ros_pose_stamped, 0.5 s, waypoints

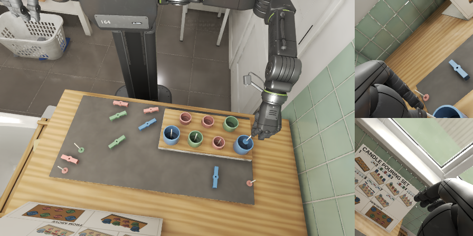R 492 -25 508, 10 -6 -99, 97 -23 11, 81, tips 13 -10 103, 18 89 104, 3 90 105, -11 90 102, -24 88 86. L 569 435 157, 7 -1 -100, -98 17 -7, 0, tips 12 -31 105, 14 -43 105, 6 -37 61, -8 -34 54, -18 -33 49. Base. Camera 822 157 713, -48 7 -87, 3 100 6
right_pose: {position: {x: 0.4918, y: -0.0250, z: 0.5079}, orientation: {x: 0.785, y: 0.616, z: 0.023, w: 0.053}}
right_gripper: {position: 0.0806}
right_thumb: {thumb_x: 0.0126, thumb_y: -0.0103, thumb_z: 0.1033}
right_index: {index_x: 0.0177, index_y: 0.0890, index_z: 0.1043}
right_middle: {middle_x: 0.0033, middle_y: 0.0895, middle_z: 0.1053}
right_ring: {ring_x: -0.0105, ring_y: 0.0899, ring_z: 0.1022}
right_little: {little_x: -0.0237, little_y: 0.0879, little_z: 0.0858}
left_pose: {position: {x: 0.5688, y: 0.4345, z: 0.1569}, orientation: {x: -0.643, y: 0.765, z: -0.026, w: 0.021}}
left_gripper: {position: 0.0000}
left_thumb: {thumb_x: 0.0122, thumb_y: -0.0308, thumb_z: 0.1045}
left_index: {index_x: 0.0140, index_y: -0.0432, index_z: 0.1054}
left_middle: {middle_x: 0.0056, middle_y: -0.0366, middle_z: 0.0606}
left_ring: {ring_x: -0.0083, ring_y: -0.0338, ring_z: 0.0539}
left_little: {little_x: -0.0178, little_y: -0.0329, little_z: 0.0486}
base: {forward: 0.0000, left: 0.0000, turn_left: 0.000}

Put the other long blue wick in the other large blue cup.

right_pose: {position: {x: 0.4919, y: -0.0247, z: 0.5078}, orientation: {x: 0.785, y: 0.616, z: 0.023, w: 0.053}}
left_pose: {position: {x: 0.5698, y: 0.4344, z: 0.1085}, orientation: {x: -0.643, y: 0.765, z: -0.033, w: 0.025}}
left_thumb: {thumb_x: 0.0126, thumb_y: -0.0336, thumb_z: 0.1037}
left_index: {index_x: 0.0138, index_y: -0.0452, index_z: 0.1047}
left_middle: {middle_x: 0.0056, middle_y: -0.0365, middle_z: 0.0613}
left_ring: {ring_x: -0.0083, ring_y: -0.0338, ring_z: 0.0545}
left_little: {little_x: -0.0176, little_y: -0.0329, little_z: 0.0485}
base: {forward: 0.0000, left: 0.0002, turn_left: 0.000}
